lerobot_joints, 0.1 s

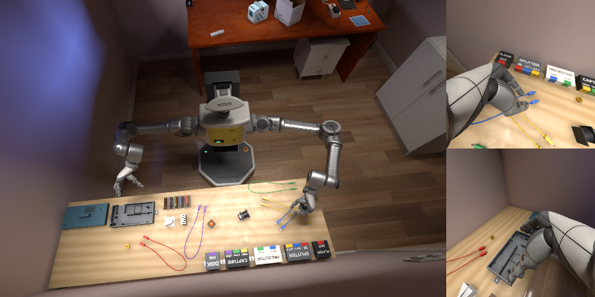R joints -10 86 50 118 -117 98 -82, 465 -540 245, 55 15 -82, 25 -97 0, 104, tips 9 -10 133, 25 112 135, 6 113 135, -11 113 131. L joints 55 91 -44 100 -85 62 -104, 606 354 164, 10 -62 -77, -78 -53 33, 8, tips 16 -34 134, 17 -67 135, 7 -47 81, -10 -43 72. Torso joints 454. Base. Camera 796 -13 1335, -45 -1 -89, 5 100 -3
{"right_j1.pos": -10.5, "right_j2.pos": 86.3, "right_j3.pos": 49.5, "right_j4.pos": 118.2, "right_j5.pos": -116.8, "right_j6.pos": 98.4, "right_j7.pos": -81.7, "right_grip.pos": 100, "right_thumb_x.pos": 8.8, "right_thumb_y.pos": -10.0, "right_thumb_z.pos": 133.1, "right_index_x.pos": 24.9, "right_index_y.pos": 112.3, "right_index_z.pos": 134.9, "right_middle_x.pos": 6.5, "right_middle_y.pos": 112.7, "right_middle_z.pos": 135.3, "right_ring_x.pos": -11.4, "right_ring_y.pos": 113.1, "right_ring_z.pos": 131.3, "left_j1.pos": 55.3, "left_j2.pos": 91.3, "left_j3.pos": -43.5, "left_j4.pos": 99.9, "left_j5.pos": -84.8, "left_j6.pos": 62.2, "left_j7.pos": -103.6, "left_grip.pos": 7, "left_thumb_x.pos": 15.7, "left_thumb_y.pos": -33.5, "left_thumb_z.pos": 134.2, "left_index_x.pos": 16.7, "left_index_y.pos": -67.3, "left_index_z.pos": 135.0, "left_middle_x.pos": 6.8, "left_middle_y.pos": -47.3, "left_middle_z.pos": 80.6, "left_ring_x.pos": -10.3, "left_ring_y.pos": -43.4, "left_ring_z.pos": 71.8, "t1.pos": 453.5, "forward.pos": 0.0, "left.pos": 0.0, "turn_left.pos": 0.0}

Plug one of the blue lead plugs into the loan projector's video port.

{"right_j1.pos": -10.5, "right_j2.pos": 86.3, "right_j3.pos": 49.4, "right_j4.pos": 118.2, "right_j5.pos": -116.8, "right_j6.pos": 98.4, "right_j7.pos": -81.6, "right_grip.pos": 100, "right_thumb_x.pos": 8.8, "right_thumb_y.pos": -9.9, "right_thumb_z.pos": 133.1, "right_index_x.pos": 24.9, "right_index_y.pos": 112.2, "right_index_z.pos": 134.9, "right_middle_x.pos": 6.5, "right_middle_y.pos": 112.7, "right_middle_z.pos": 135.4, "right_ring_x.pos": -11.4, "right_ring_y.pos": 113.1, "right_ring_z.pos": 131.4, "left_j1.pos": 55.1, "left_j2.pos": 90.8, "left_j3.pos": -43.8, "left_j4.pos": 100.0, "left_j5.pos": -85.4, "left_j6.pos": 61.9, "left_j7.pos": -103.3, "left_grip.pos": 7, "left_thumb_x.pos": 15.9, "left_thumb_y.pos": -33.6, "left_thumb_z.pos": 134.8, "left_index_x.pos": 17.0, "left_index_y.pos": -67.4, "left_index_z.pos": 135.8, "left_middle_x.pos": 6.8, "left_middle_y.pos": -47.0, "left_middle_z.pos": 81.0, "left_ring_x.pos": -10.3, "left_ring_y.pos": -43.3, "left_ring_z.pos": 71.9, "t1.pos": 453.4, "forward.pos": 0.0, "left.pos": 0.0, "turn_left.pos": 0.0}
